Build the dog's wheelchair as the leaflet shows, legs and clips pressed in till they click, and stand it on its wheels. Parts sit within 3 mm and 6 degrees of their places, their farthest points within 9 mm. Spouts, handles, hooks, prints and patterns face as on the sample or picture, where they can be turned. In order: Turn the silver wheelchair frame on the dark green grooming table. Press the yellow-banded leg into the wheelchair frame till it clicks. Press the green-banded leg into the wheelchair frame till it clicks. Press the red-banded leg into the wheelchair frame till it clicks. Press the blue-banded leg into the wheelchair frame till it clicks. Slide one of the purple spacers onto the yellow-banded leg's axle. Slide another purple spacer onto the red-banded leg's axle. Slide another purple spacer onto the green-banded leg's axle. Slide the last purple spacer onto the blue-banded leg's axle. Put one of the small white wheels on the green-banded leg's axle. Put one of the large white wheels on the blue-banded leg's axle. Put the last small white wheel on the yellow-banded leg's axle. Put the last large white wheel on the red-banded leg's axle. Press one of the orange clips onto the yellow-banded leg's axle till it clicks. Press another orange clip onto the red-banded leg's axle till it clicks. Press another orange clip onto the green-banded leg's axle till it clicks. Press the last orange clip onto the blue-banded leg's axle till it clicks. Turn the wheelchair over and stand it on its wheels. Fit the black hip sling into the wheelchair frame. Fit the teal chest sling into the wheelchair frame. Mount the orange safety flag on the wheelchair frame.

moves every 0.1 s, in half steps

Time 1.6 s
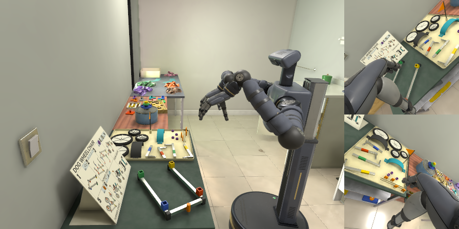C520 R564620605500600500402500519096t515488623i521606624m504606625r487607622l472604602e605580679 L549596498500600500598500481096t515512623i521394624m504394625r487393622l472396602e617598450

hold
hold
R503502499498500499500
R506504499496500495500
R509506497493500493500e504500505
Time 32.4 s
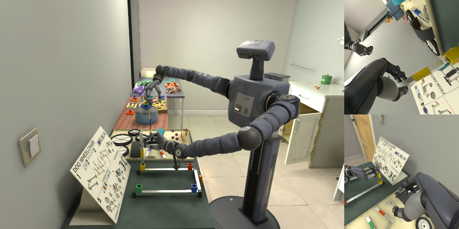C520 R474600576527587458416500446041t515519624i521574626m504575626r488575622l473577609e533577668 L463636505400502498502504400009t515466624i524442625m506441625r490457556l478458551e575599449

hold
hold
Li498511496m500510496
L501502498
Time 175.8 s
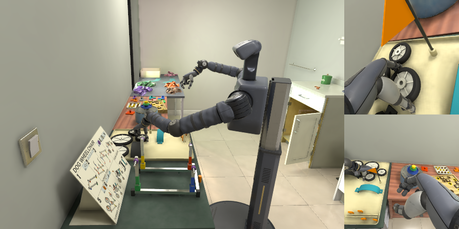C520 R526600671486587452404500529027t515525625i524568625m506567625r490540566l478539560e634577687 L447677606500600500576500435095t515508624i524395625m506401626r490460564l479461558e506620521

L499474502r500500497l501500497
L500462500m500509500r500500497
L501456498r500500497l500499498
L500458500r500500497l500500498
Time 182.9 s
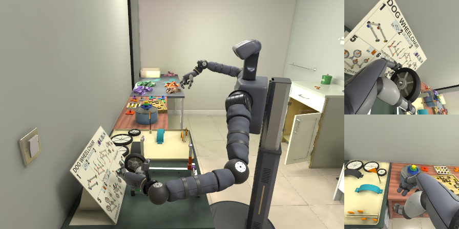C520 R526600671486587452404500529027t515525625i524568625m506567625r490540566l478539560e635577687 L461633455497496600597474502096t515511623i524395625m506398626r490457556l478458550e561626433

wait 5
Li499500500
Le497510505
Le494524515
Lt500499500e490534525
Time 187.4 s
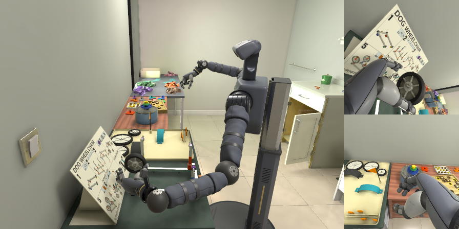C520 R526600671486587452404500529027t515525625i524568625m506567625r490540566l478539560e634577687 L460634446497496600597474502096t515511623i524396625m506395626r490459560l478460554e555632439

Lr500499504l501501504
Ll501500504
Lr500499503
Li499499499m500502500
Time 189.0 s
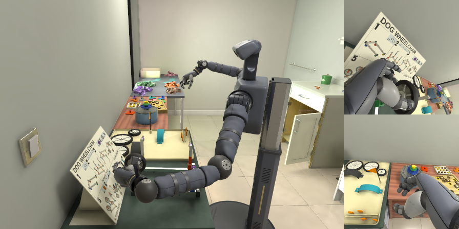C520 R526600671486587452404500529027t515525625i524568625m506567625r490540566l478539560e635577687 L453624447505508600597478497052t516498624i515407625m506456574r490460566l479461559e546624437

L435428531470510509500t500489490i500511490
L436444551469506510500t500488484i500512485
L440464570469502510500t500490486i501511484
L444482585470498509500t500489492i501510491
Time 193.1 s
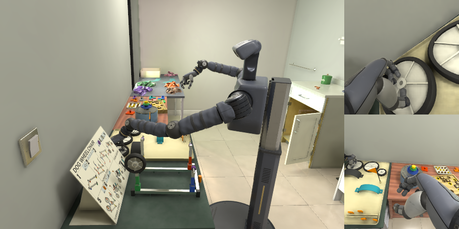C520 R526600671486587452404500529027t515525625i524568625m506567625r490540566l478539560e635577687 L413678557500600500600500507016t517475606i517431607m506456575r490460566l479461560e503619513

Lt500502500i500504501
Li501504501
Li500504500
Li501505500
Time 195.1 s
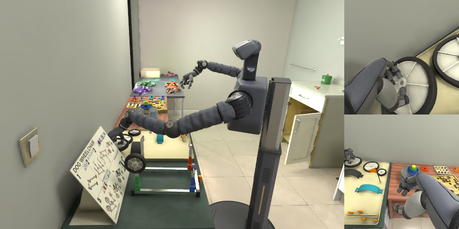C520 R526600671486587452404500529027t515525625i524568625m506567625r490540566l478539560e634577687 L413665557500600500600500507011t517472607i519437609m506456564r490459557l478459552e501616508

L499438502
L500416500
L503404499r500498499
L500400500
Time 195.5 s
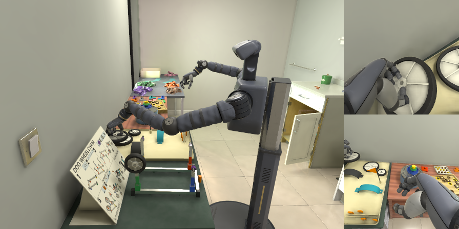C520 R526600671486587452404500529027t515525625i524568625m506567625r490540566l478539560e634577687 L413648557500600500600500507011t517472608i518437608m506455562r490458556l478458551e499610506

L500400500
L500402500e487450501
L500400500e488444504
L500400500
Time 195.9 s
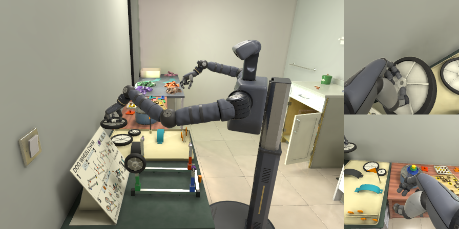C520 R526600671486587452404500529027t515525625i524568625m506567625r490540566l478539560e634577687 L413626557500600500600500507011t517472608i518437608m506455562r490457556l478458551e496599507

L502402501
L502414501
L500428500
L501458498
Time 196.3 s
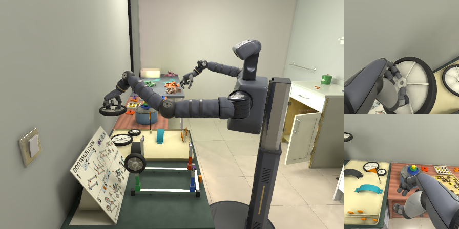C520 R526600671486587452404500529027t515525625i524568625m506567625r490540566l478539560e634577687 L413607557500600500600500507011t517472608i518437608m506455562r490457556l478458551e495589510

hold
L498500499
hold
hold
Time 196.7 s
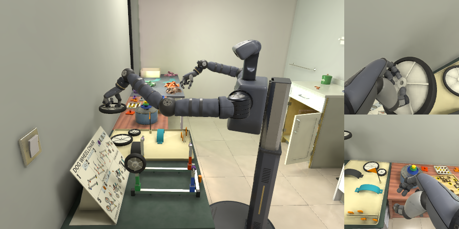C520 R526600671486587452404500529027t515525625i524568625m506567625r490540566l478539560e634577687 L413606557500600500600500507011t517472608i518437608m506455562r490457556l478458551e495588511

hold
B500500505
B500500515
B500500528
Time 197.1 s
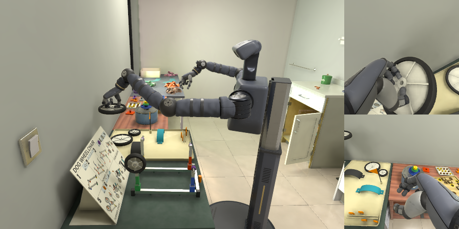C520 R522600669487586451403500526027t515525625i524568625m506567625r490540566l478539560e632577687 L413606552500600500599500510011t517472608i518437608m506455562r490457556l478458551e496588509

R496498495 L499500494 B500500538
B500500547
L501500496 B500500555
R501500498 B500500562
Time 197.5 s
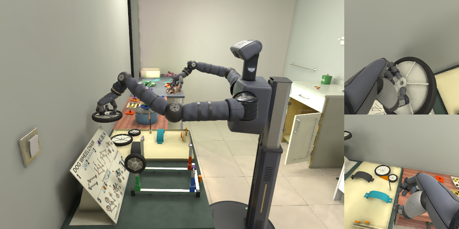C520 R504600653495587450401500511027t515525625i524568625m506567625r490540566l478539560e612577688 L415606520500600500597500525011t517472608i518437608m506455562r490457556l478458551e502588492

L501498498 B500500568
R499500497 B500500573
L501500496 B500500576
B500500577
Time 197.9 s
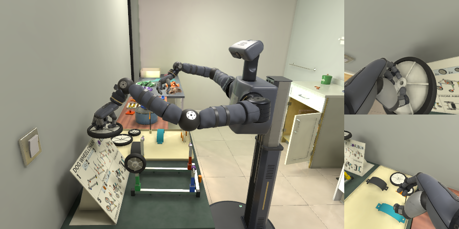C520 R483600625506587450401500488027t515525625i524568625m506567625r490540566l478539560e580577684 L426606475500600500588500547011t517472608i518437608m506455562r490457556l478458551e517588468

B500500577
B500500575
B500500572
B500500567
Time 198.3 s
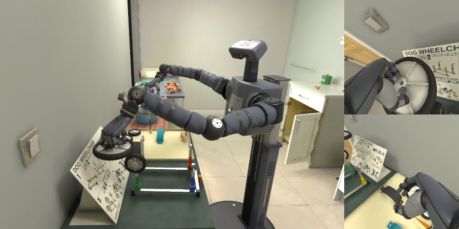C520 R469600593518587453406500465027t515525625i524568625m506567625r490540566l478539560e550577673 L447606434500600500575500566011t517472607i518437608m506455562r490457556l478458551e538588448

B500500561
L501498503 B500500553
B500500545
R502500504 B500500535
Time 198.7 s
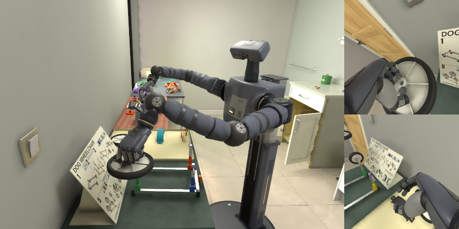C520 R464600570525587457413500451027t515525625i524568625m506567625r490540566l478539560e529577660 L467606409500600501564500577011t517472608i518437608m506455562r490457556l478458551e556588437

R501500506 L499498504 B500500525
B500500514
R499500504 L497498505
hold
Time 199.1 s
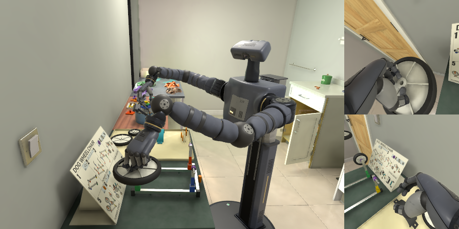C520 R463600565526587457415500448027t515525625i524568625m506567625r490540566l478539560e524577656 L472606405500600500561500579011t517472608i518437608m506455562r490457556l478458551e561588434

hold
hold
hold
L508504503505502503500
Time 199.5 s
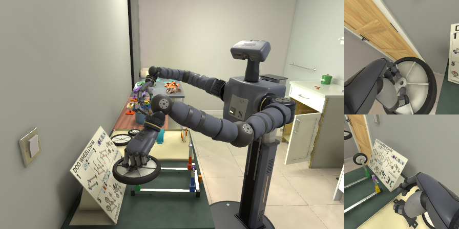C520 R463600565526587457415500448027t515525625i524568625m506567625r490540566l478539560e524577656 L472606405500600501562500579011t517472608i518437608m506455562r490457556l478458551e561588434

L514510507511506505500
L527516511520510509500
L537522513528512512500
L540526515530514513500
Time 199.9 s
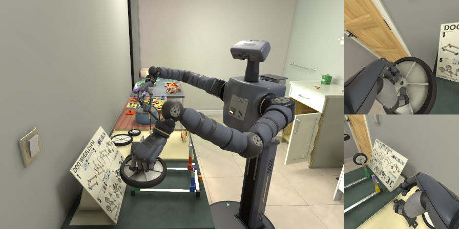C520 R463600565526587457415500448027t515525625i524568625m506567625r490540566l478539560e524577656 L478610409493598517568492573011t517472607i518437608m506455562r490457556l478458551e568596428

L539526517530514513500
L539526517531514514500
L538526519531516514500
L539526517530516513500
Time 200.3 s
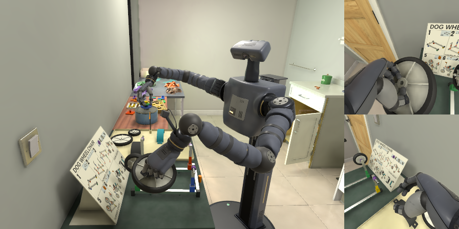C520 R463600565526587457415500448027t515525625i524568625m506567625r490540566l478539560e524577656 L486616414486590540577484562011t517472607i518437608m506455562r490457556l478458551e579607423

L538526516530514513500
L538528516531514514500
L538528519531516514500
L538528519530514513500
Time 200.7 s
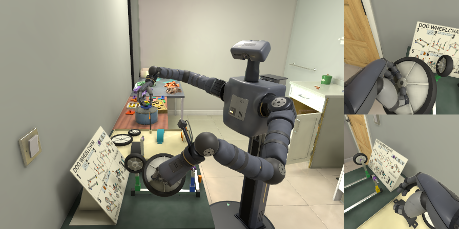C520 R463600565526587457415500448027t515525625i524568625m506567625r490540566l478539560e524577656 L494622418482577562585480548011t517472607i518437608m506455562r490457556l478458551e589618422

L536528518530514513500
L536528518530516513500
L536528518531516514500
L535530519531514514500
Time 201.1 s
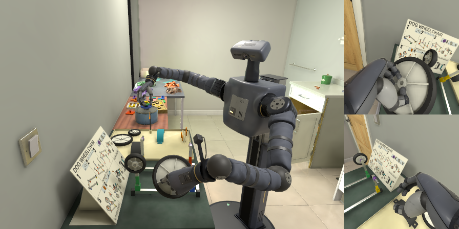C520 R463600565526587457415500448027t515525625i524568625m506567625r490540566l478539560e524577656 L502627423483558580592481534011t517472607i518437608m506455562r490457556l478458551e597628424

L537530520530514513500
L537530520530514513500
L535530519530514513500
L534530521529516515500
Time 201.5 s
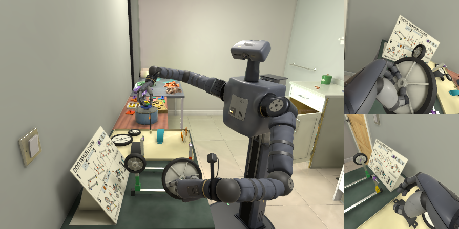C520 R463600565526587457415500448027t515525625i524568625m506567625r490540566l478539560e524577656 L510633428487537592597485520011t517472607i518437608m506455562r490457556l478458551e603637429

L534528521529516515500
L536530522531514514500
L535530519531514514500
L533528523530514513500
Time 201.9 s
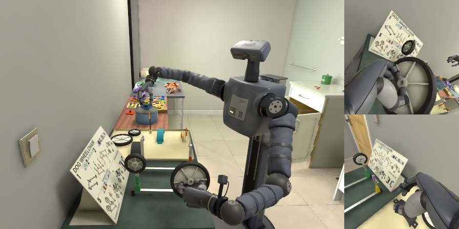C520 R463600565526587457415500448027t515525625i524568625m506567625r490540566l478539560e524577656 L519639433495513599600493506011t517472607i518437608m506455562r490457556l478458551e606644435

L531526526525514512500
L523520530518510510500e511518520
L512510535509506504500
L506502533504504501500
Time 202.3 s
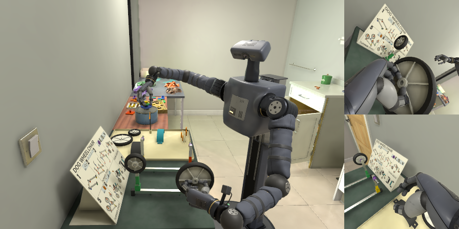C520 R463600565526587457415500448027t515525625i524568625m506567625r490540566l478539560e524577656 L523642440501501600600498499011t517472607i518437608m506455562r490457556l478458551e608648440

L502500528
L500500514
L499500504
hold
hold
